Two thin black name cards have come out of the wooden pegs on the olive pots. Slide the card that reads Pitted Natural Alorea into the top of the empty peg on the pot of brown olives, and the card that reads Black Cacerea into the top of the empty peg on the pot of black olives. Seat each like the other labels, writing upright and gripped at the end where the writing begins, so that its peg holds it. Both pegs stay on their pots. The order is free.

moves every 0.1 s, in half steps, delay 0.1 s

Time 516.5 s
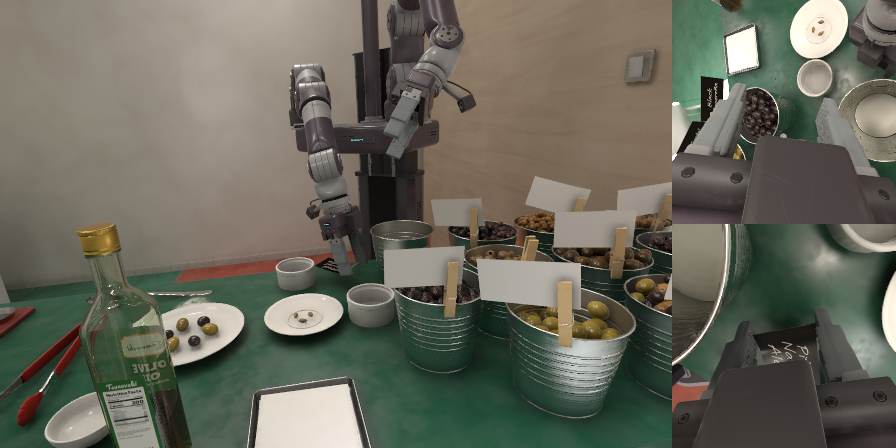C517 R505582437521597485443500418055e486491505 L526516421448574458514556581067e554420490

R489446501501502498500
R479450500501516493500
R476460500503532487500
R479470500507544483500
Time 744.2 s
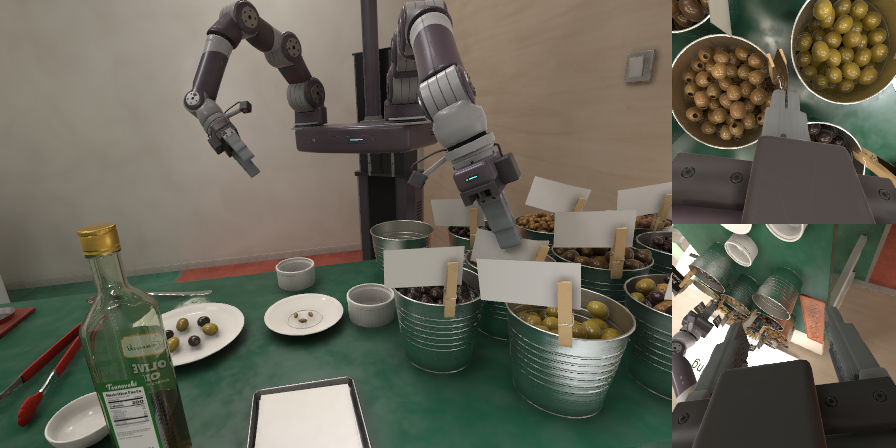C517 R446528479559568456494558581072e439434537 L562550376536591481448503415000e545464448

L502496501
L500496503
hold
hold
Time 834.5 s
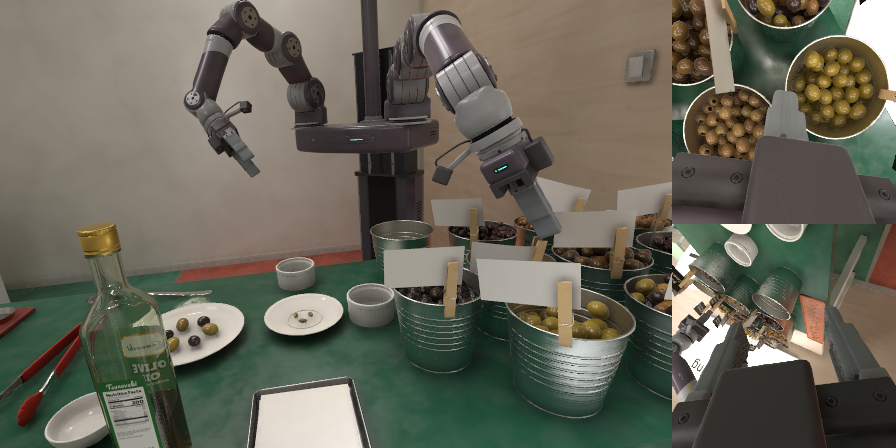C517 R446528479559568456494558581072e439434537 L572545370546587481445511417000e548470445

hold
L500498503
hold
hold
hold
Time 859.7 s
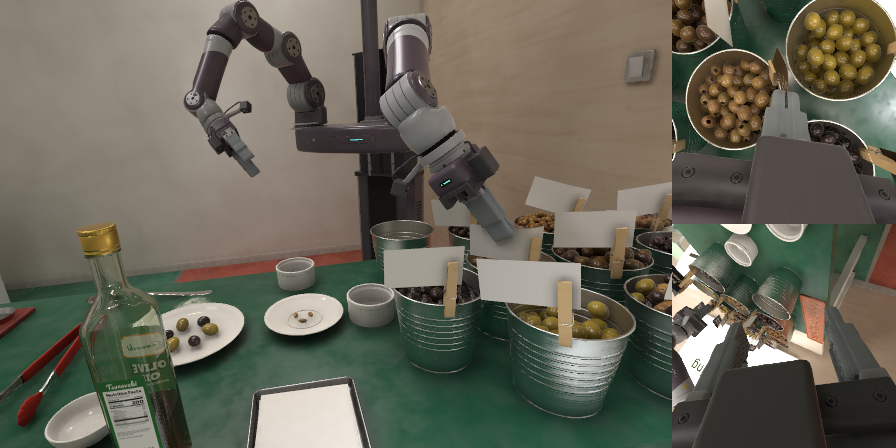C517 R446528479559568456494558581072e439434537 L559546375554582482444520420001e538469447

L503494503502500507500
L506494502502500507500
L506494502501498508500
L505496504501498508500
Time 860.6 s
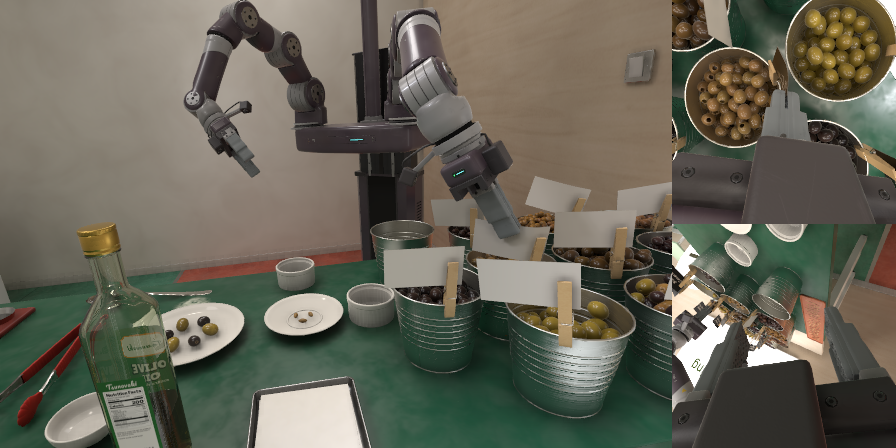C517 R446528479559568456494558581072e439434537 L560545374547587484443516419001e541467447

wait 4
L500498503
L500500503
hold
hold
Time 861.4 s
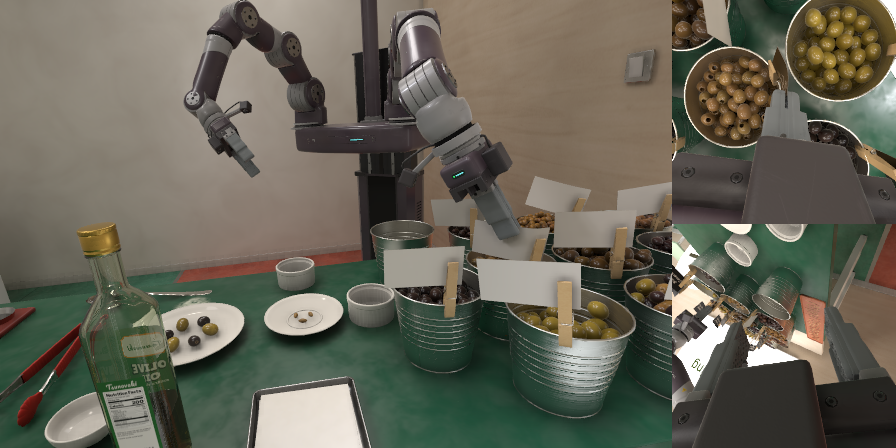C517 R446528479559568456494558581072e439434537 L560546374547587484443516419001e541467447

hold
hold
hold
L499498504
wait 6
L500498503
hold
L502498504
hold
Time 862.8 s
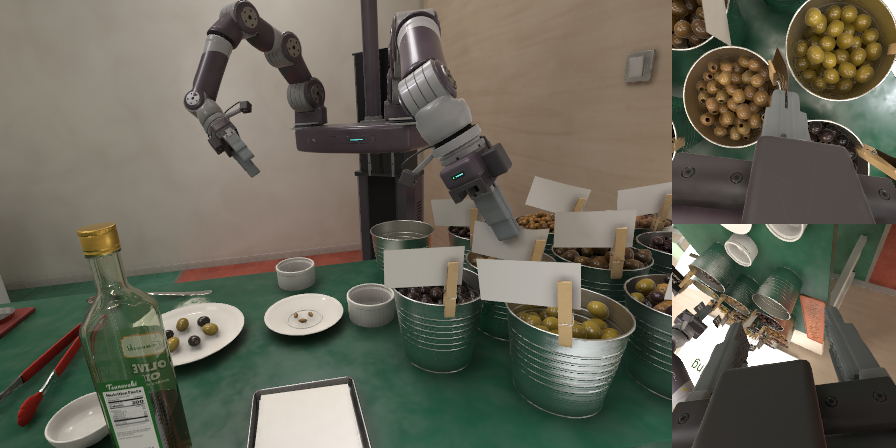C517 R446528479559568456494558581072e439434537 L560546374547587484443516419001e541468447

hold
L499498504
hold
hold
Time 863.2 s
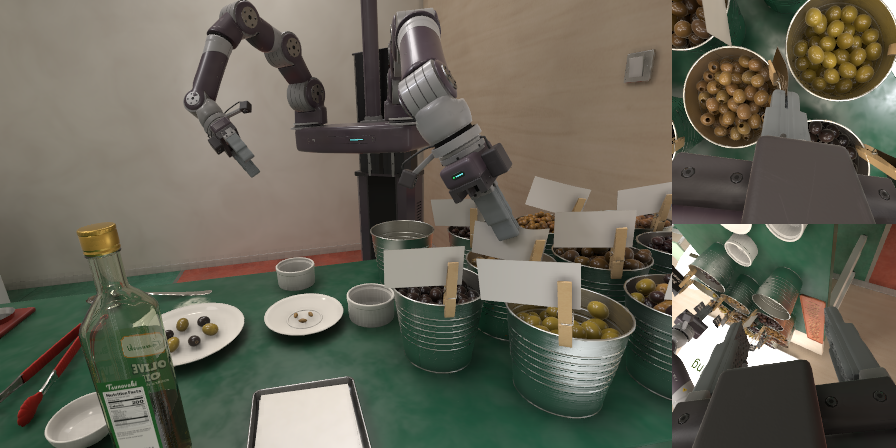C517 R446528479559568456494558581072e439434537 L560546374547587484443515419001e541467447

hold
hold
hold
hold
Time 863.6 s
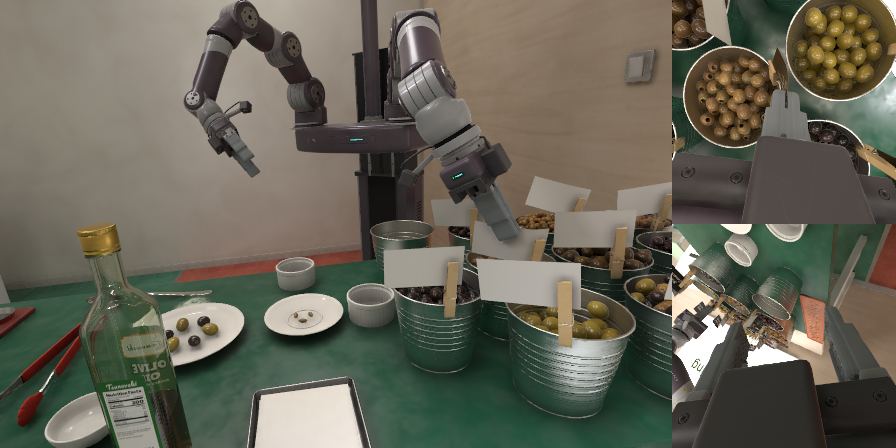C517 R446528479559568456494558581072e439434537 L560546374547587484443515419001e541467447

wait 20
L500496503
hold
hold
hold
hold
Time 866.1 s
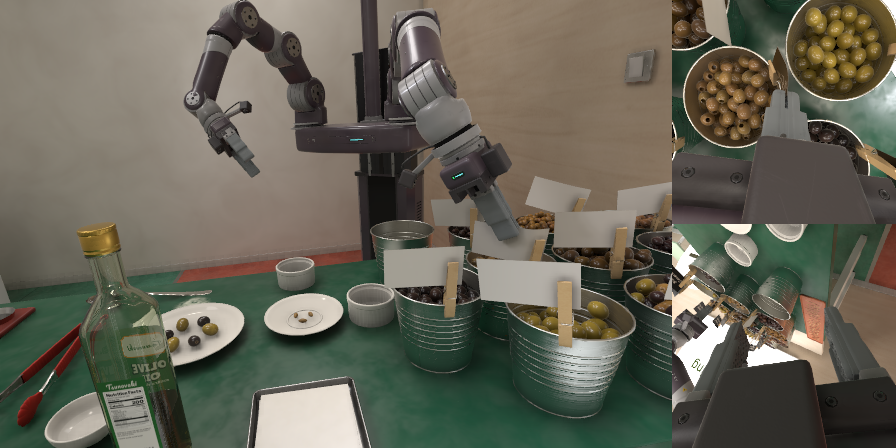C517 R446528479559568456494558581072e439434537 L560546374547587484443516419001e541467447

hold
hold
L500498503500500500521
hold
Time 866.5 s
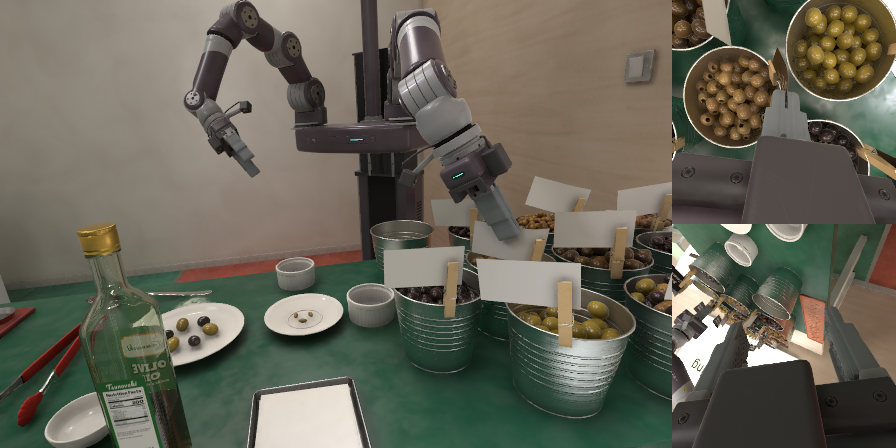C517 R446528479559568456494558581072e439434537 L560546374547587484443516419001e541467447

hold
hold
hold
hold
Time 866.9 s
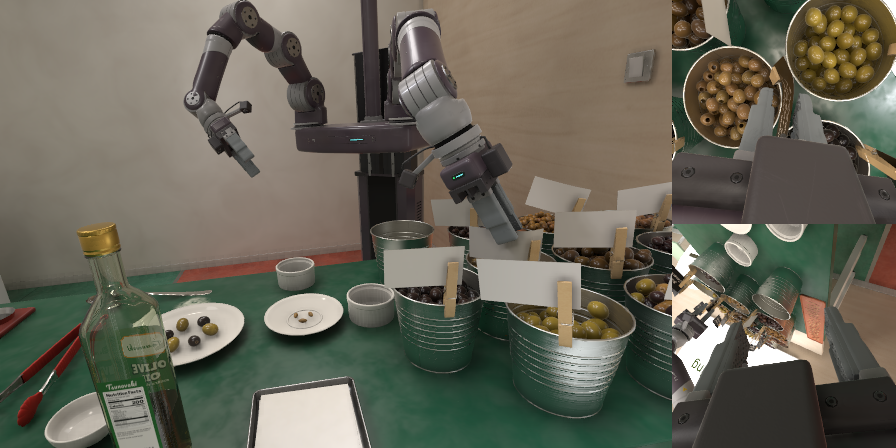C517 R446528479559568456494558581072e439434537 L560546374547587484443516419022e541468447

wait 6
L499488502
L496480499
L496478499
L497480497498498499500
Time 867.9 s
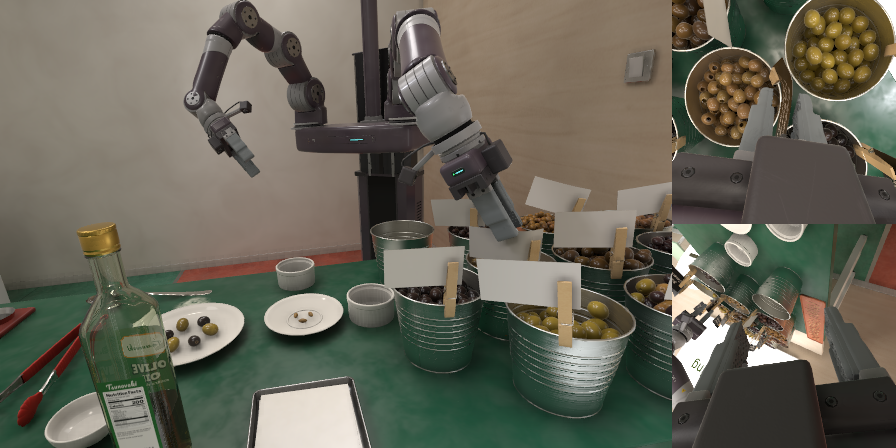C517 R446528479559568456494558581072e439434537 L560544374547587484443516419022e541467447

L502482494495496496500
L510488495490492494500
L517492493484488491500
L521492492481484488500
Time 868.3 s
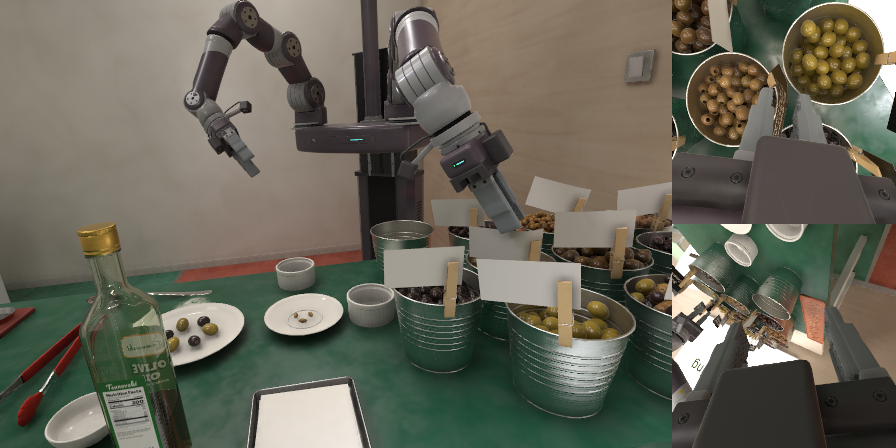C517 R446528479559568456494558581072e439434537 L561541372549585482446514417022e540467447

L524492491479480487500
L525492490478480486500
L525492490479482484500
L522492493482484487500
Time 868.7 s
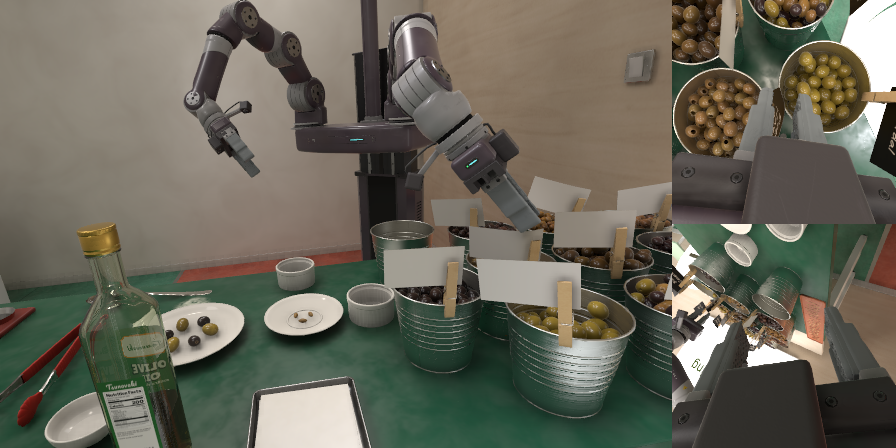C517 R446528479559568456494558581072e439434537 L566540370560577478459506409022e540470446

L517492496487486491500
L513494498490490494500
L506496500493496496500
hold
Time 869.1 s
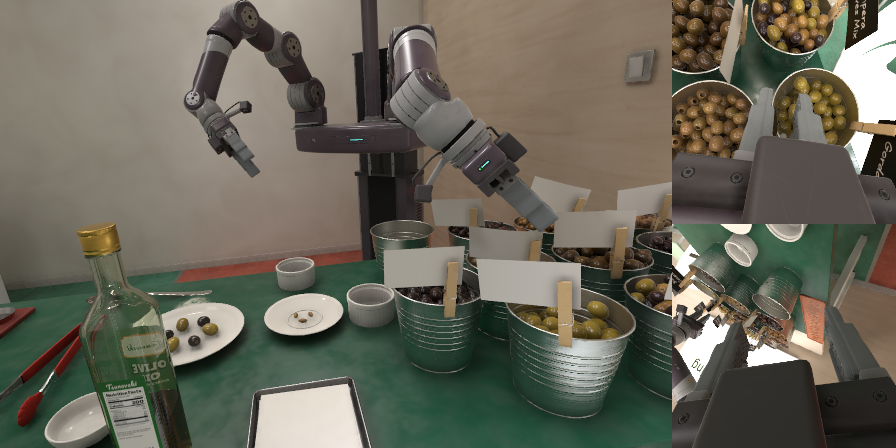C517 R446528479559568456494558581072e439434537 L570539368567570477469499405022e539474446

L499496504
hold
hold
hold
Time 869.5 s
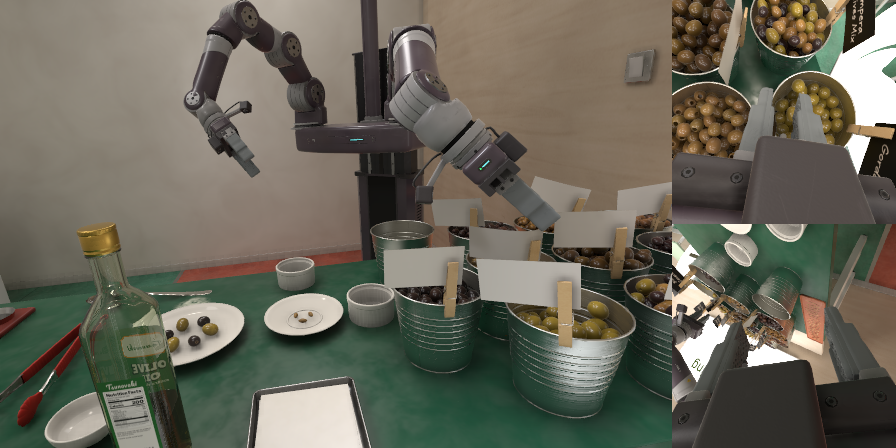C517 R446528479559568456494558581072e439434537 L570539368568570476469497405022e539474446

L500502506
L500508506
L500512506
L500512506
L500510506
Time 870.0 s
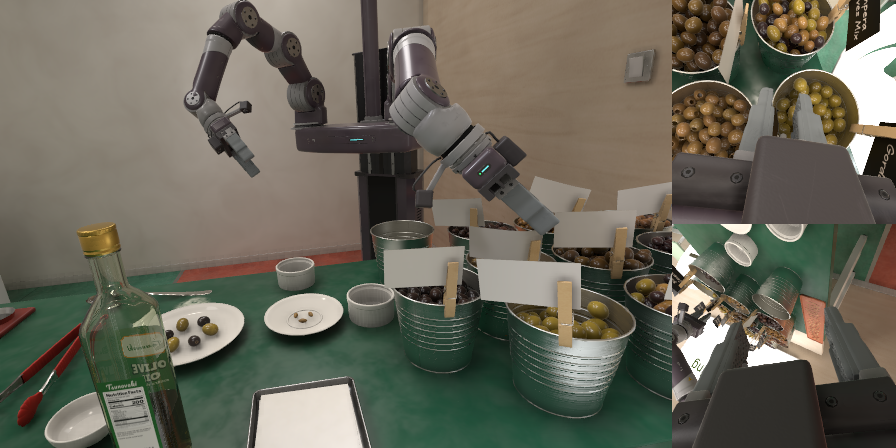C517 R446528479559568456494558581072e439434537 L570541368568570476469498405022e539475446

L500508506
L499506504
L499502504
hold
